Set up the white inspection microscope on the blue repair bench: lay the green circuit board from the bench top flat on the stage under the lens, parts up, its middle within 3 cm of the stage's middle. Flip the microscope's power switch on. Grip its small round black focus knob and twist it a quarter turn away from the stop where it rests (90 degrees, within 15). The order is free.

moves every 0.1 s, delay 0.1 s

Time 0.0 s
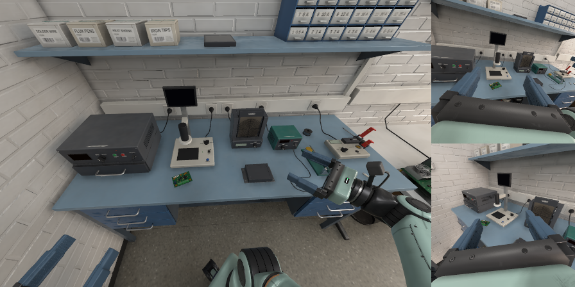C545 R562589319427511568566484573094e554571225 L436587266520507598598501480094e455584140

hold
R496503502500499499500
R489507504499497498500
R476516509498493497500
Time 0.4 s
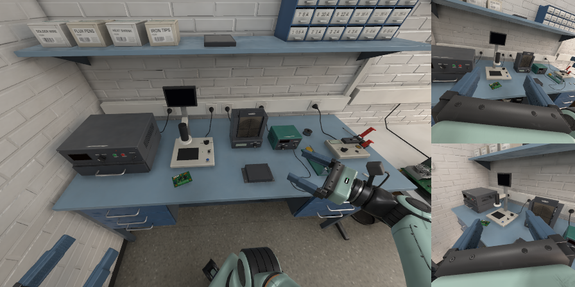C545 R561589319427511568566484573094e554571226 L436587266520507598598501480094e455584140

R462526514497489495500
R451534519497486493500
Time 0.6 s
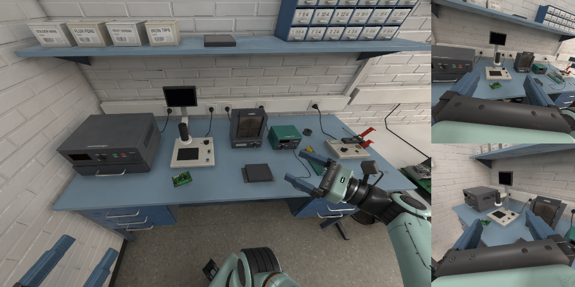C545 R559591320426513566564483575094e554571226 L436587266520507598598501480094e455584140

R445538521497484491500
R442539522496483491500
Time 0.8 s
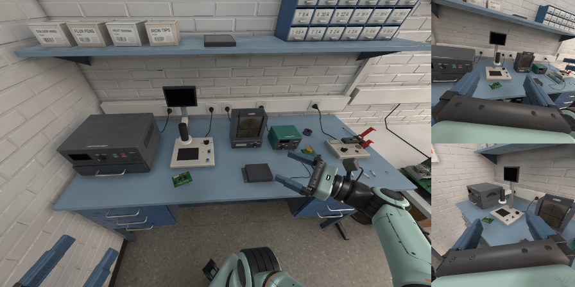C545 R552596323422516560558483580094e555570229 L436587266520507598598501480094e455584140

R441540521496483491500
R442541522496483491500
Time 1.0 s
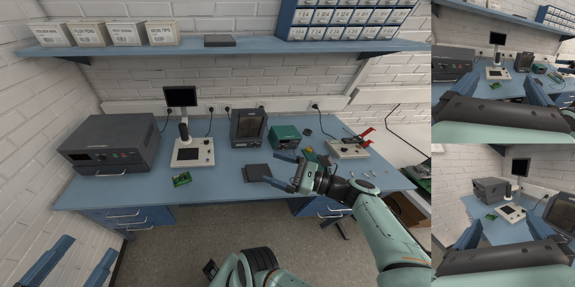C545 R540604328417523550547481586094e557568236 L436587266520507598598501480094e455584140

R442541521496483491500
R443541521496483491500
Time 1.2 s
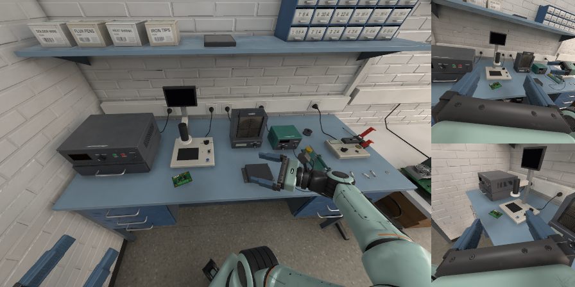C545 R531610331413528542537481591094e558566243 L436587266520507598598501480094e455584140

R443540521496483491500
R443540521496483491500
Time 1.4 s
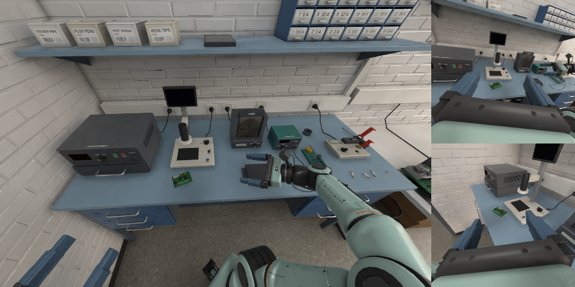C545 R524615334412532535530481594094e558566247 L436587266520507598598501480094e455584140

R443540522496483491500
R443540522496484491500
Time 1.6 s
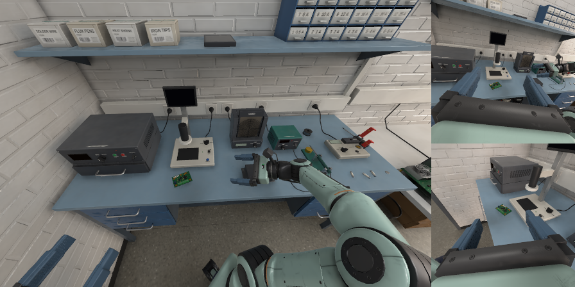C545 R515622337410537525520482596094e558565257 L436587266520507598598501480094e455584140

R444540522496484491500
R444540521497484491500
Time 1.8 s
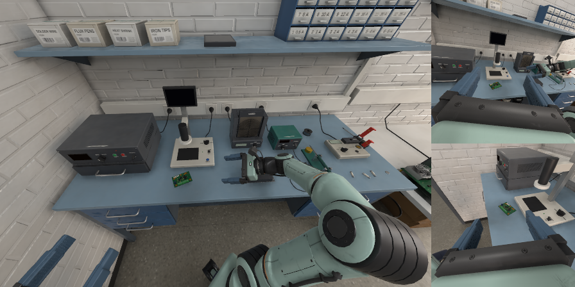C545 R506628341410542516510484598094e556564267 L436587266520507598598501480094e455584140

R444540521496483491500
R444540522497483491500
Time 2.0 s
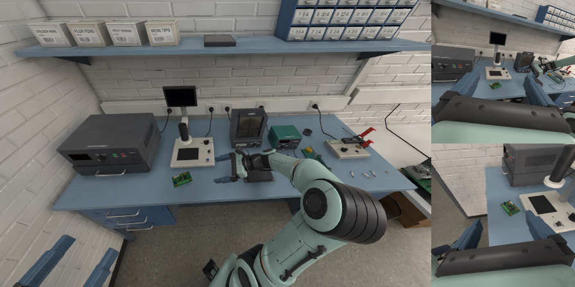C545 R497634344412546507500486599094e552565278 L436587266520507598598501480094e455584140

R444540522496483491500
R445540522496484491500
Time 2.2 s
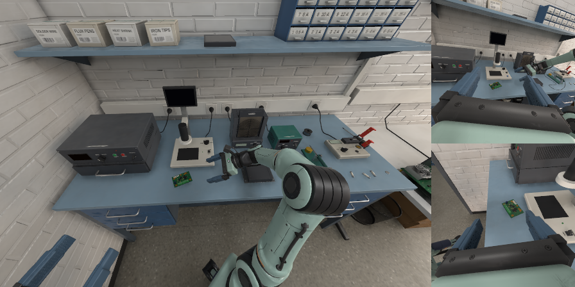C545 R488641347414551497490488599094e546567289 L436587266520507598598501480094e455584140

R445540522496484491500
R446539522497484491500
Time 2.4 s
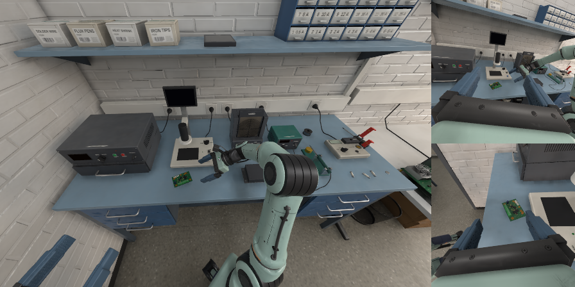C545 R479647351417555488480491598094e538570299 L436587266520507598598501480094e455584140

R447538521497484492500
R454533518497486493500
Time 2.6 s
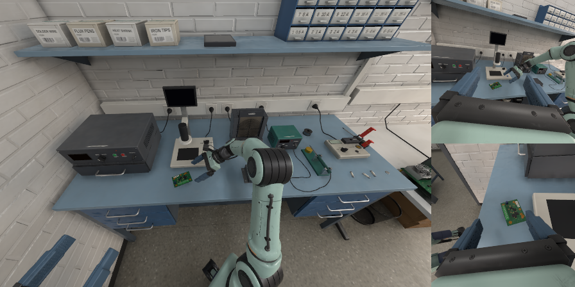C545 R470654354422559479471494595094e530575307 L436587266520507598598501480094e455584140

R464526514498489494500
R477517510499493496500
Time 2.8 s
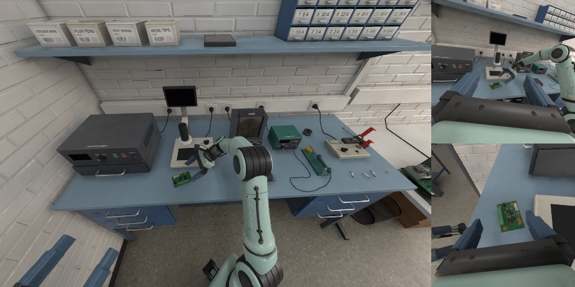C545 R460661358428562470460498592094e520584316 L436587266520507598598501480094e455584140

hold
hold
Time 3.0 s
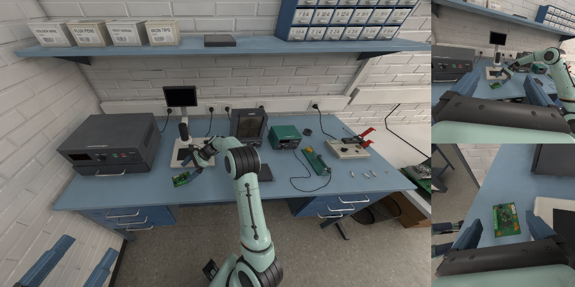C545 R457663359430563467457500590094e518586318 L436587266520507598598501480094e455584140

hold
hold
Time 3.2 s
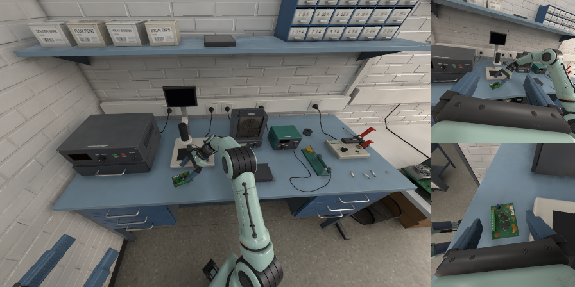C545 R456664360431564466456500590094e517587319 L436587266520507598598501480094e455584140

R499505498
R498510497500501500500
R497519495
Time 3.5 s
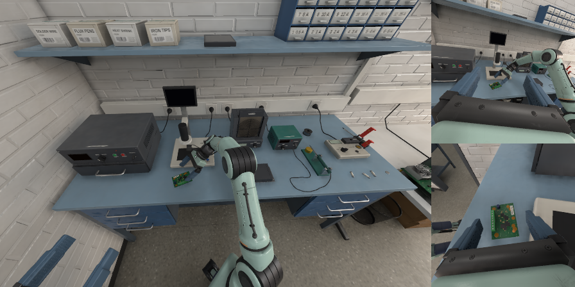C545 R456664360431564466456500590094e517587319 L436587266520507598598501480094e455584140

R497523495
R497523496500501500500
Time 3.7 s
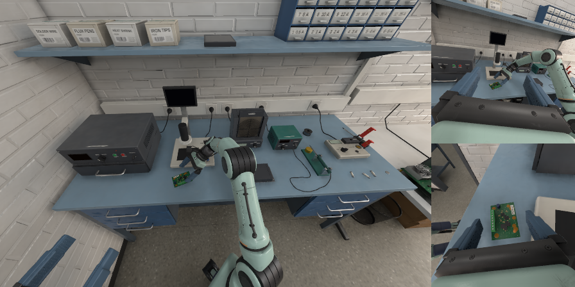C545 R455666359430564467457500590094e516588319 L436587266520507598598501480094e455584140

R498518497
hold
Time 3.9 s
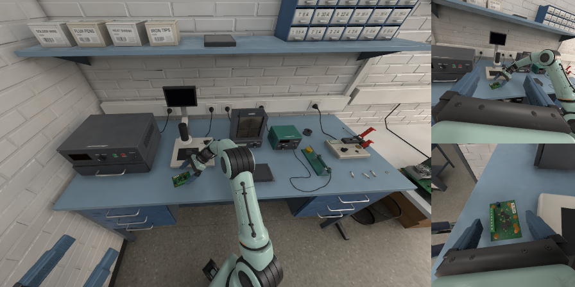C545 R455670358430564467457500590094e516589320 L436587266520507598598501480094e455584140

R501506500
hold
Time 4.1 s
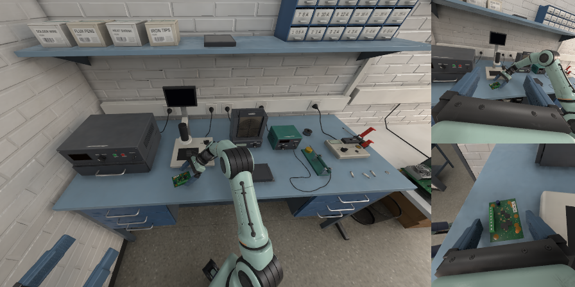C545 R455672358430564467457499590094e515590321 L436587266520507598598501480094e455584141

R501503501499500500464
hold
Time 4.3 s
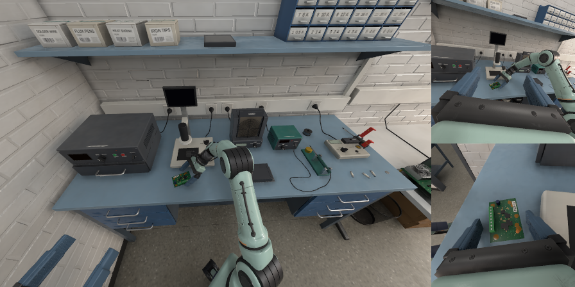C545 R455672358430564468457499590094e515590321 L436587266520507598598501480094e455584141

R500502503
hold
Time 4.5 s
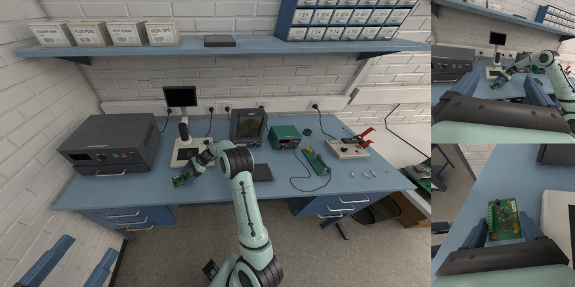C545 R455672358430563467457500590069e515590321 L436587266520507598598501480094e454584141

R500501501
R500497502
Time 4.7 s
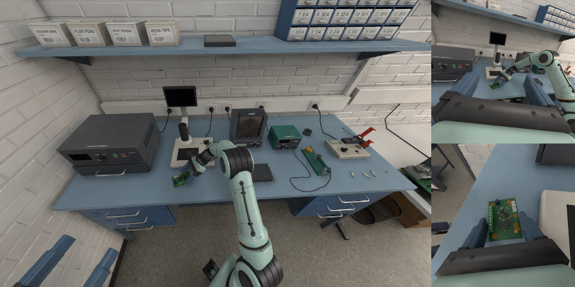C545 R455672358430563467457500590069e515590321 L436587266520507598598501480094e455584141

R500491503
R500480505
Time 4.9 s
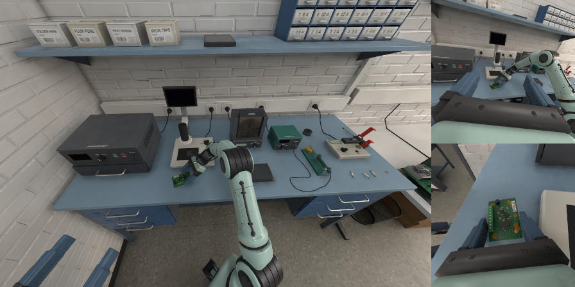C545 R455672358430563467457500590069e515590321 L436587266520507598598501480094e455584140

R499471506
R499471506
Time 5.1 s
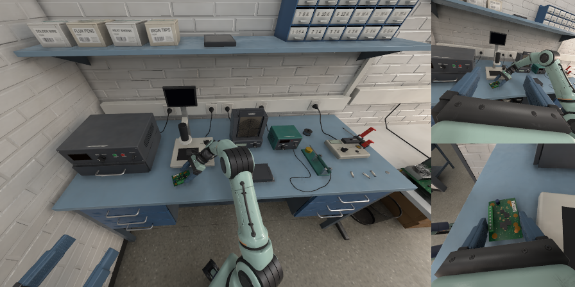C545 R455669359430563467457500590069e515589320 L436587266520507598598501480094e455584140

R499477505
R500486503
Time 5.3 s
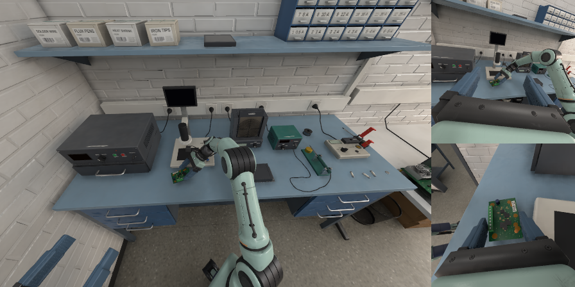C545 R455664360430563467457500590069e516588319 L436587266520507598598501480094e455584141

hold
hold
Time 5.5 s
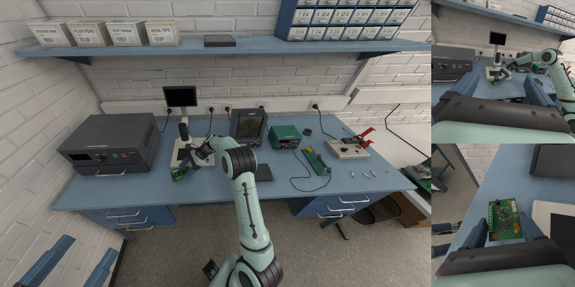C545 R455662360430563467457500590069e517587319 L436587266520507598598501480094e455584140

hold
hold
R503499508500503500500
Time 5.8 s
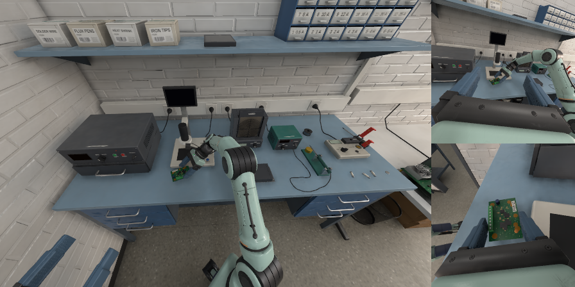C545 R455662360430563467457500590069e517587318 L436587266520507598598501480094e455584140

R506499518500507500500
R513499537500513500500
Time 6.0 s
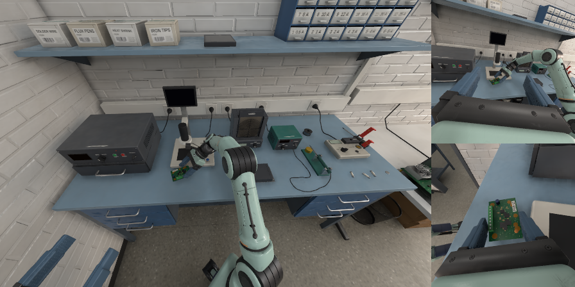C545 R455662361430563468458500591069e517587318 L436587266520507598598501480094e455584140

R518500552500518500500
R520501564500521500500
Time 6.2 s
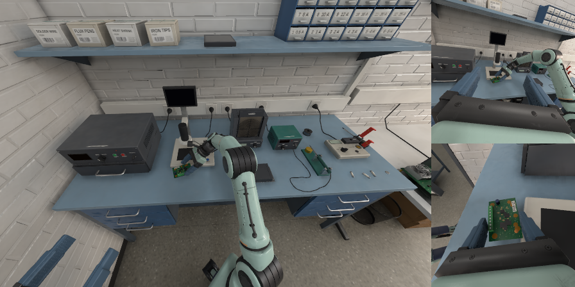C545 R457661367428563473465500594069e517588319 L436587266520507598598501480094e455584141

R517502569500522500500
R507505568500519500500
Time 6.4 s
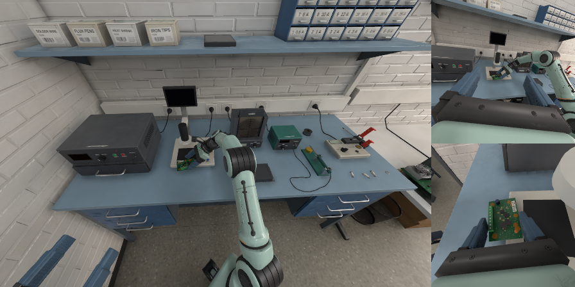C545 R461662380425563483479500598069e518592323 L436587266520507598598501480094e455584140

R497508563501515500500
R492512548501510500500
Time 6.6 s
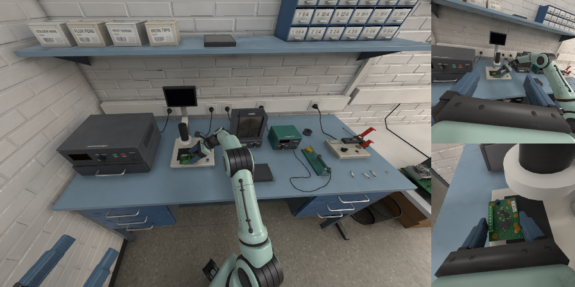C545 R461662388424564489486501599069e517595325 L436587266520507598598501480094e455584140

R492514531
R495511515
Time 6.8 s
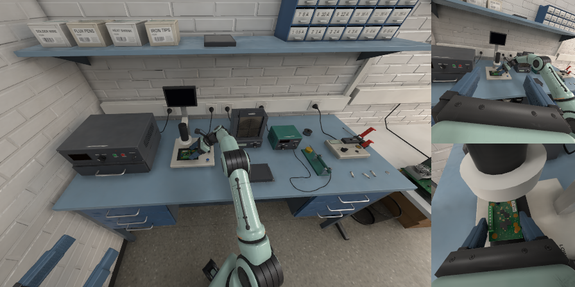C545 R460664396423564493491500600069e516601329 L436587266520507598598501480094e455584140

hold
hold
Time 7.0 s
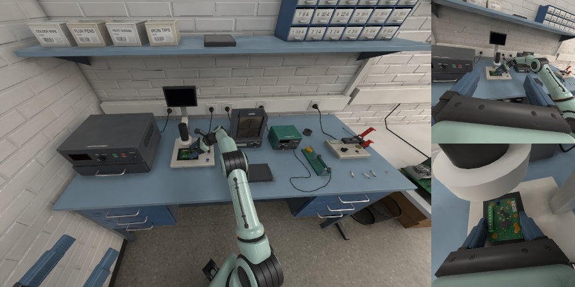C545 R459666398423563495493500600069e515606331 L436587266520507598598501480094e455584140

hold
hold
R499501500500500499519
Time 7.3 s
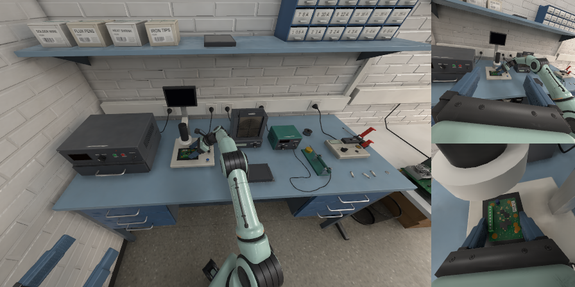C545 R459666399423563495493500600069e515606331 L436587266520507598598501480094e455584140

hold
hold
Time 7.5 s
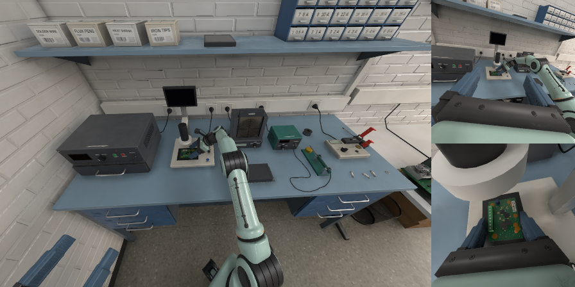C545 R459666399423563495493500600085e515606331 L436587266520507598598501480094e455584140

R499501500500500500500
R502497501
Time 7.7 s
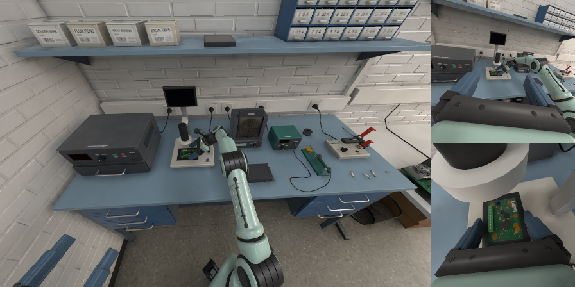C545 R459666399423564495493500600088e515606331 L436587266520507598598501480094e455584141

R504491501
R512483500500502500500
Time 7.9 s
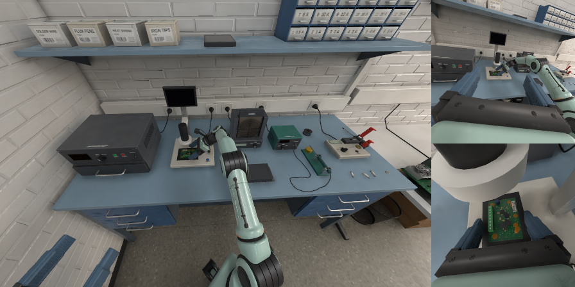C545 R459666399423564494493500600088e515606331 L436587266520507598598501480094e455584140

R523475497500504499500
R538476494500509499460
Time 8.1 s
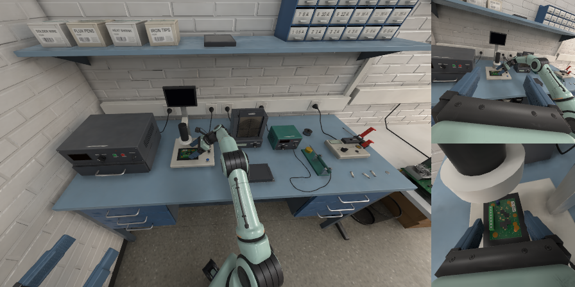C545 R461663399423564495494500600088e516605331 L436587266520507598598501480094e455584140

R550484490500513498460
R558495489500516497460
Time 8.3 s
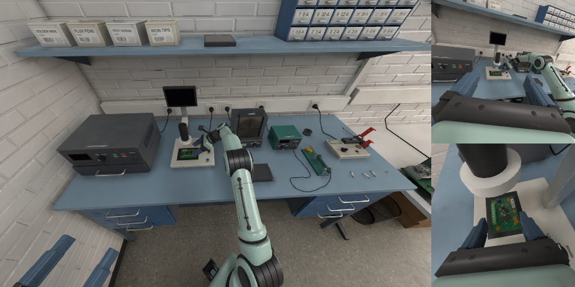C545 R467659398423564499499500600054e518600328 L436587266520507598598501480094e455584140

R559505489500517497460
R549511493499515497469
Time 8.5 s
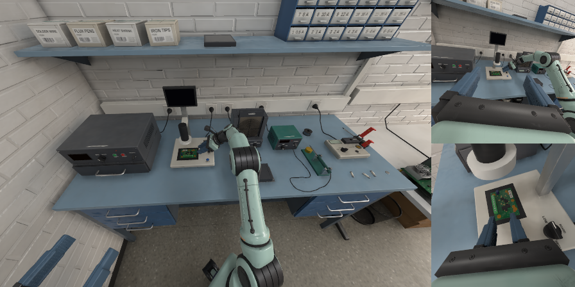C545 R479659396425566508510500599005e524590323 L436587266520507598598501479094e455584140

R532516499499510498500
R517515503
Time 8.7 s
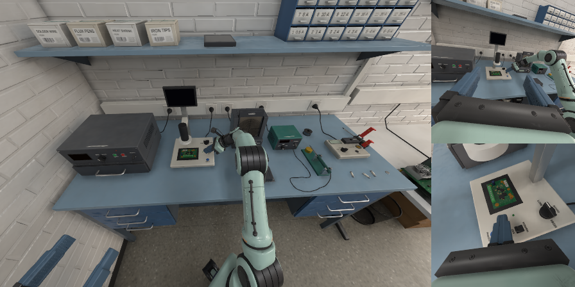C545 R484660395426566512516500599000e526588321 L436587266520507598598501479094e454584141

R506511504
hold
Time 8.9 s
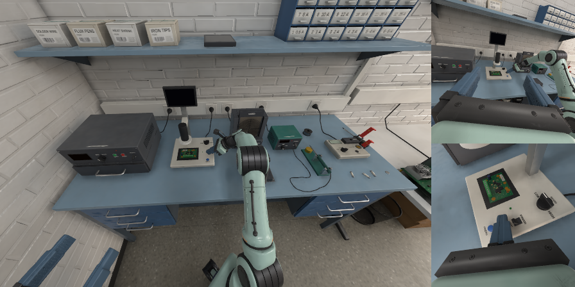C545 R487663396427567514519500598000e527588321 L436587266520507598598501479094e455584140

hold
hold
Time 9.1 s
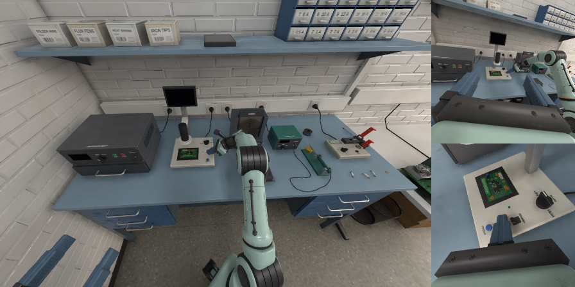C545 R487664396427567514519500598000e527589322 L436587266520507598598501480094e455584140

R500499505
R499499510
R499499515500501500500
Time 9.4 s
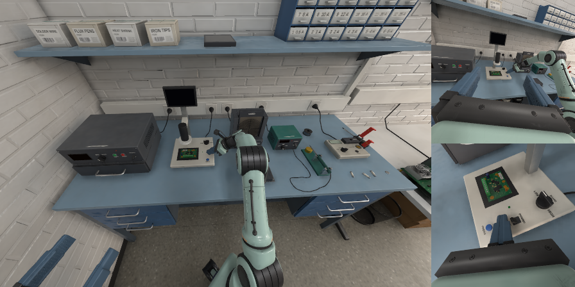C545 R487663396427567514519500598000e527589322 L436587266520507598598501480094e455584140

R499499515
R499501512
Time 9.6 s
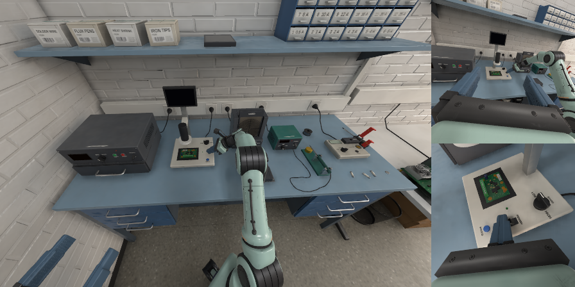C545 R487663399427567514519500598000e526591324 L436587266520507598598501480094e455584141

R499502508
hold
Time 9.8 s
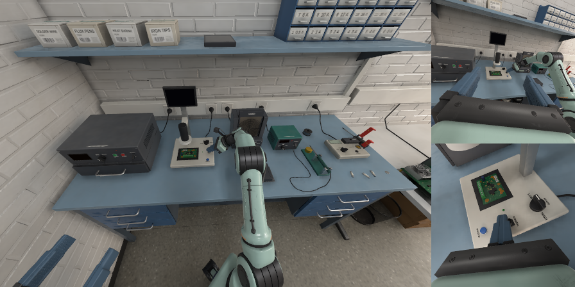C545 R487663401427567514519500598000e526592324 L436587266520507598598501480094e455584140

hold
hold
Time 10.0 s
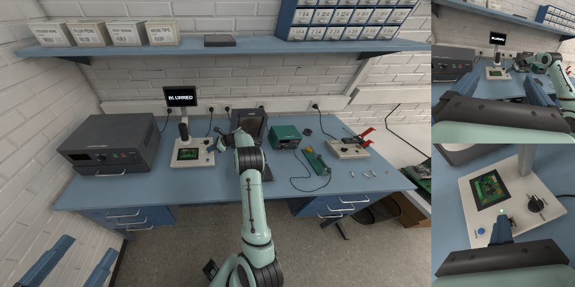C545 R487663401427567514520500598000e526592325 L436587266520507598598501480094e455584140

hold
R501493499501500497500
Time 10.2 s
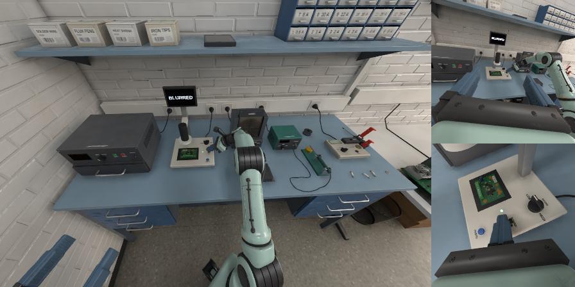C545 R486663401427567514520500598000e526593325 L436587266520507598598501480094e455584140

R501486499503500494500
R498480509505500489500
